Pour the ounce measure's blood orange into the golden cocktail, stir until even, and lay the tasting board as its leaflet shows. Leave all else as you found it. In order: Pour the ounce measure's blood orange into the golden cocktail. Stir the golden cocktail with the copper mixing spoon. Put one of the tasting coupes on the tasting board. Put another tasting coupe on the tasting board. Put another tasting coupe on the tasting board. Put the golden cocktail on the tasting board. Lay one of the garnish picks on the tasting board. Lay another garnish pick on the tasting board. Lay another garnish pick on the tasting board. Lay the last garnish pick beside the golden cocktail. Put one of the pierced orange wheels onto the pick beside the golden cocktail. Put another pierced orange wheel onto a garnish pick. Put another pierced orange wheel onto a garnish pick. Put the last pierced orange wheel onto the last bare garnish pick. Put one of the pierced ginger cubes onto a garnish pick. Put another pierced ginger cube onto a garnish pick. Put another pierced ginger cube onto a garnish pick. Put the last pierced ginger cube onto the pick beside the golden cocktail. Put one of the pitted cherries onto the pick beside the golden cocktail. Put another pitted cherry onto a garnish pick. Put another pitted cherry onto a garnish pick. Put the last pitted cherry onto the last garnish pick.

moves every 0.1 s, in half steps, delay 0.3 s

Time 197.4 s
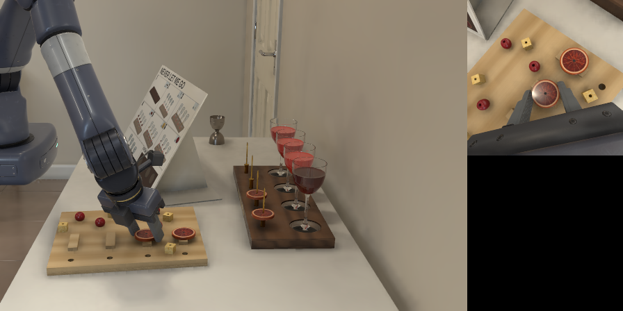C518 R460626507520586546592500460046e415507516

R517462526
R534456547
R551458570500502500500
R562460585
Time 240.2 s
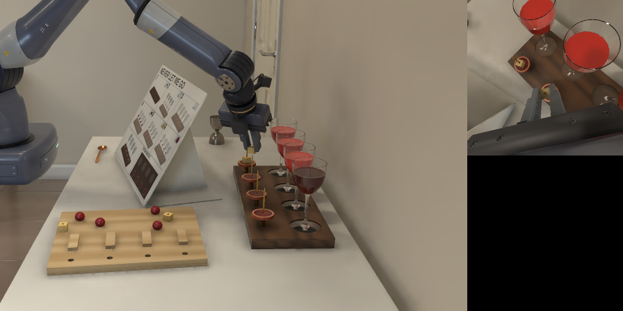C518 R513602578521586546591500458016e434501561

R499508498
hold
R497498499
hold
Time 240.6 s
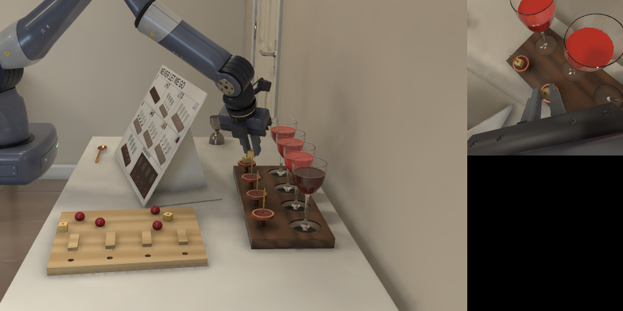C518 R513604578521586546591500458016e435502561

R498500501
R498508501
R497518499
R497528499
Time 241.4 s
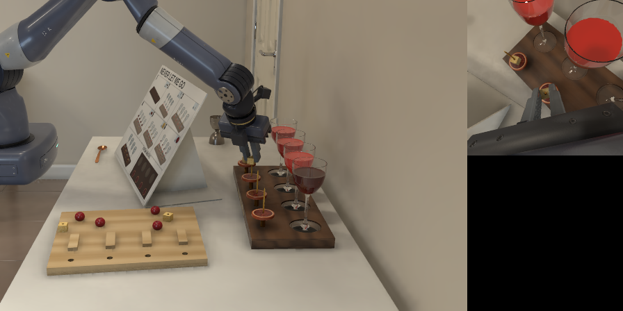C518 R513610578521586546591500458016e437505560

R497520499
hold
hold
R498502501498500501517
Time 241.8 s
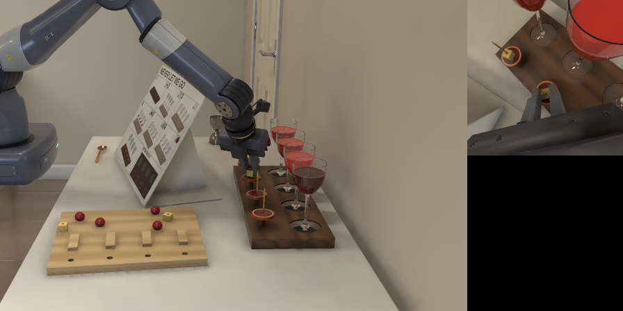C518 R513617578521586546591500458016e439509560

R499500498
R502490493
R500480483
R483478464
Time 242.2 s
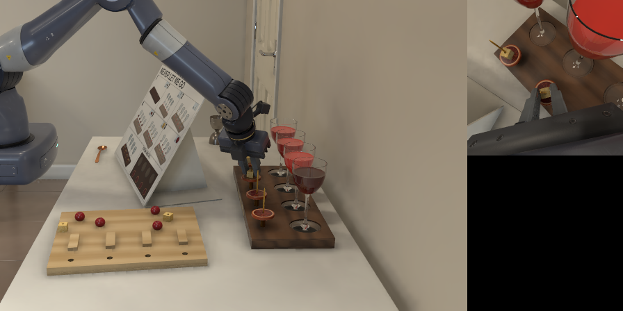C518 R513617578521587545591500458029e440509560

R465480443
R443488426500498500500
R428496417500496500500
R421502415500494500500
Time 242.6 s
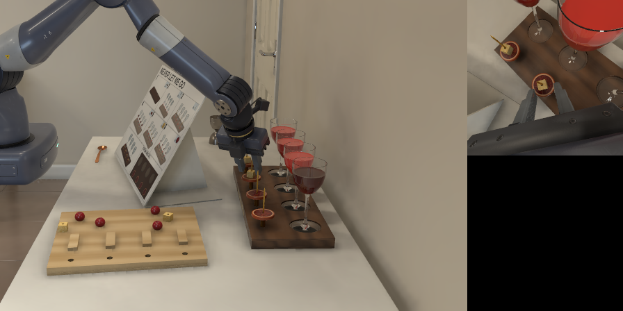C518 R510613570521587545591500458033e437506556

R419504416
R417508417500496500500
R416510419500496500500
R418514423498496501500
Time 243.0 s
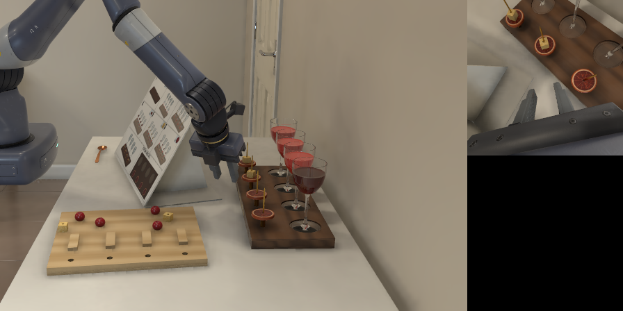C518 R494613552520587546592500461033e429500546

R420514428498496501500
R431514441
R444514451
R461512468500498500500
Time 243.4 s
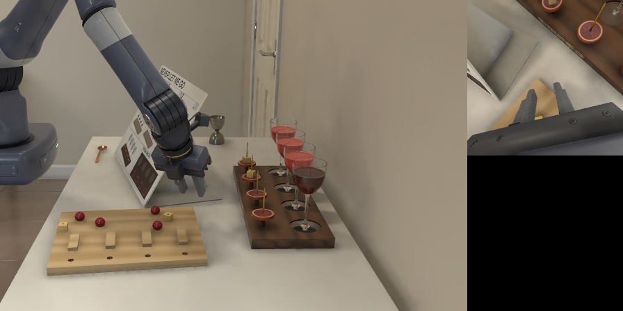C518 R476616536519587546593499463033e422498535

R474508484
R487504494
hold
hold
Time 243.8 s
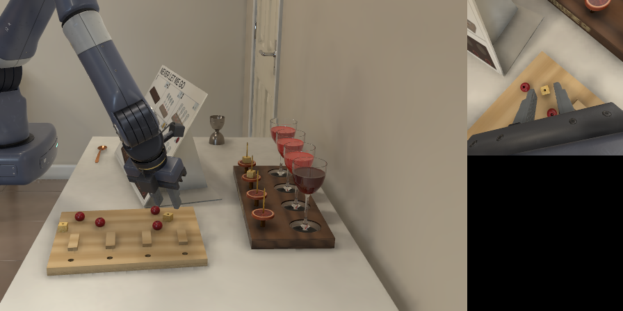C518 R467619529519586547593499464033e418498529

hold
hold
hold
R501500502
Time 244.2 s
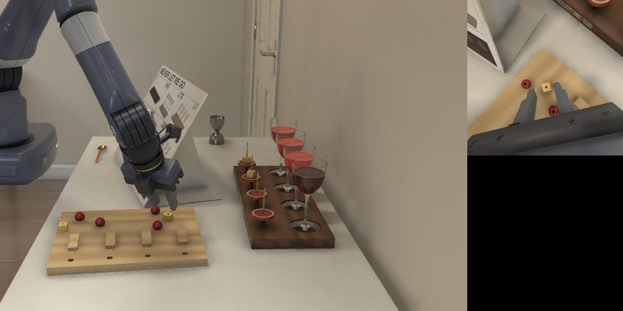C518 R467619528518586547593500464033e418498529

hold
hold
hold
R500504506
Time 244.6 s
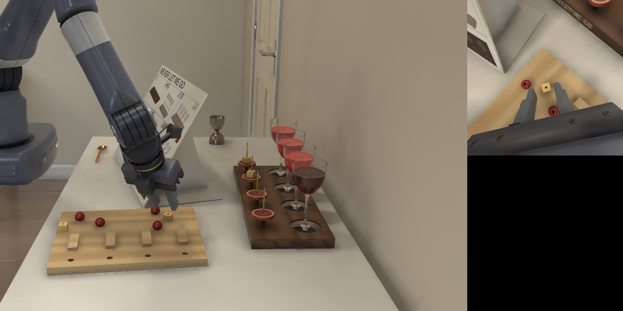C518 R467619528518586547593500464033e418499529

R504512511
R505522513
R504528511498500501500
R500526506
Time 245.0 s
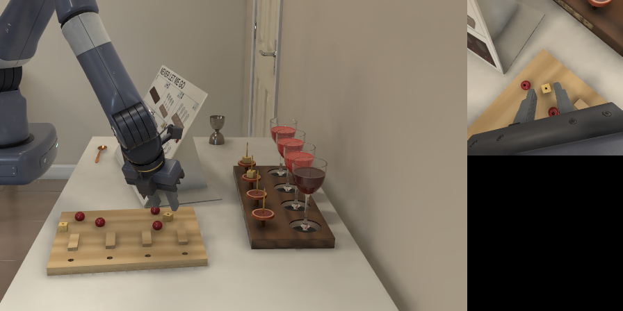C518 R467620529518586547593500464033e419499529

R499518503500500500500
hold
hold
hold
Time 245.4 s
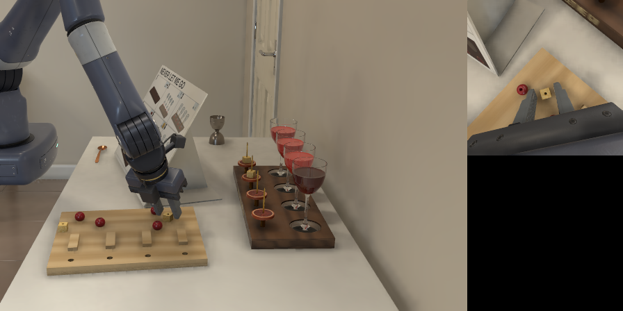C518 R468626531518587546593500464033e422503529

R498500501500500500477
hold
hold
R500498500
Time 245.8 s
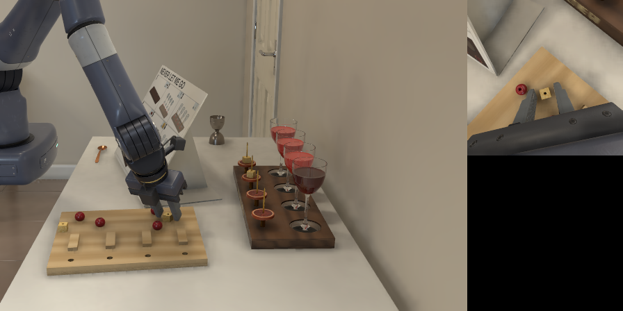C518 R468626531518587547593500464027e422503529

hold
R498496501
R500484500500500500493
R505468502500502500500
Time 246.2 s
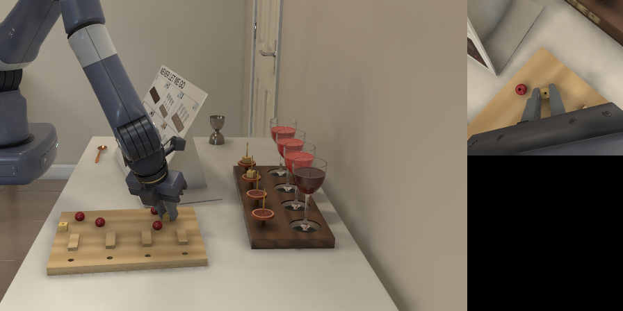C518 R468626531518587547593500464016e422503529

R524454512500510500500
R545444521500520500500
R568442529500532500500
R585442535502542499500
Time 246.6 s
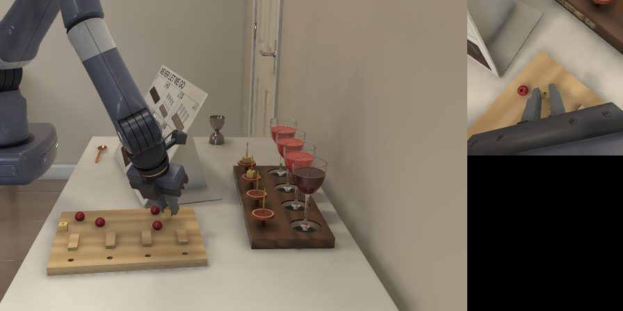C518 R471620532519587546592500461016e421499531

R597444539502550499500
R600448540499550498500
R590456537499546498500
R580466533501540497500
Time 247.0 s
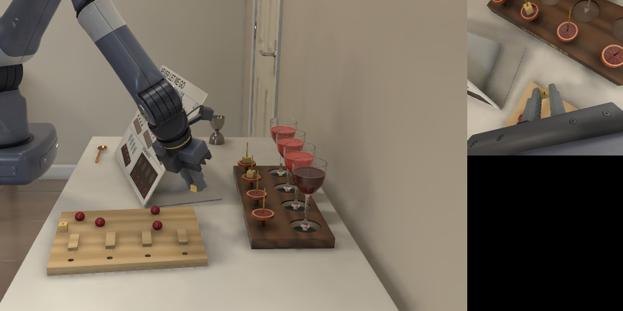C518 R488608538531587539577501436016e421494541

R566476525501532497500
R552486522500524500500
R536494516500514500500
R523502510
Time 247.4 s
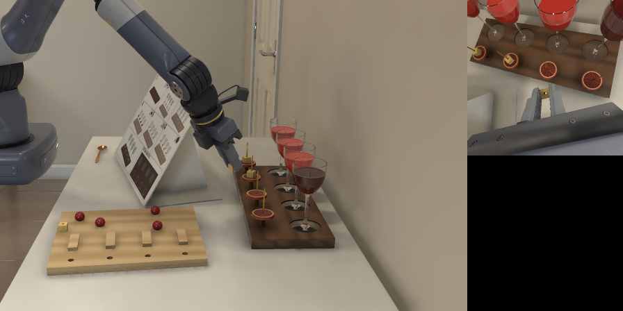C518 R506601545542587527554500416016e424493550

R510504504
hold
hold
hold
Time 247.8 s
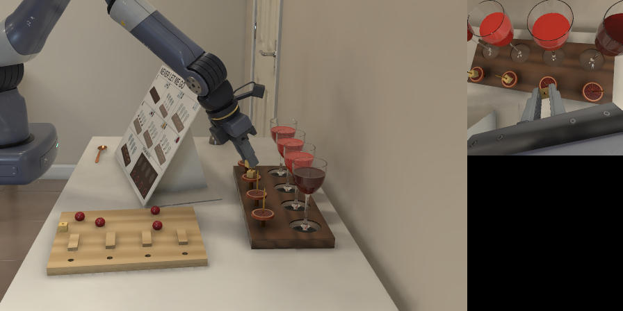C518 R512601548543587524549500413016e426494552

hold
hold
R496498500
hold
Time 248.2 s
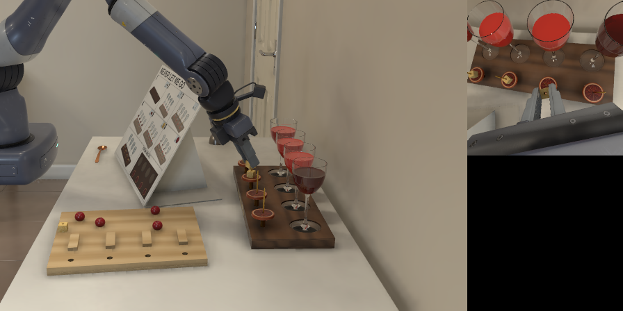C518 R512601548543587524549500413016e426494552

R497498499
hold
hold
R511500506
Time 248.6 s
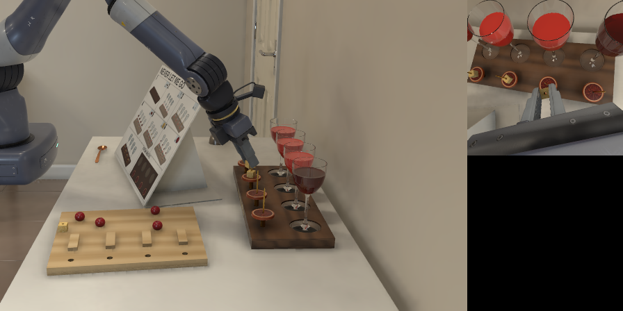C518 R512601548543587524549500413016e426494552

R522502513
R520502512
R511502506
R503502503
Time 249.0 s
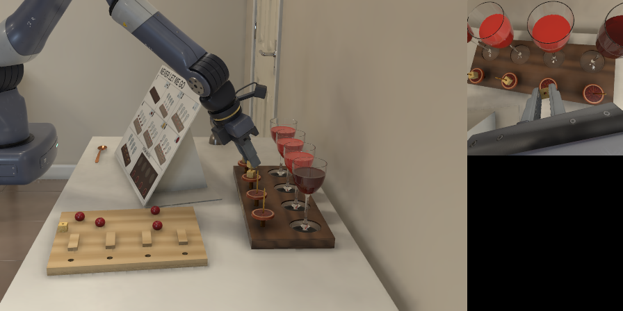C518 R515601549543587524549500413016e428496553

R501506502
R498512501
R497514499
hold
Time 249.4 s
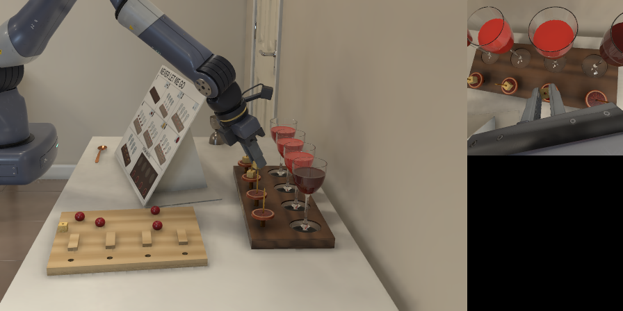C518 R516602550543587524549500413016e429497553

hold
hold
R498508501
R498520501
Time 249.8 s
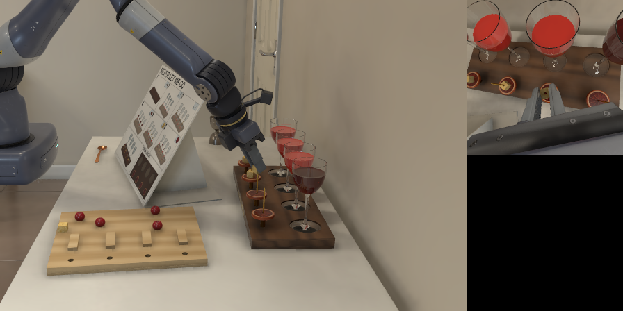C518 R516604550543587524549500413016e430498553

R498530501
R497534499
R497538499
R497536499
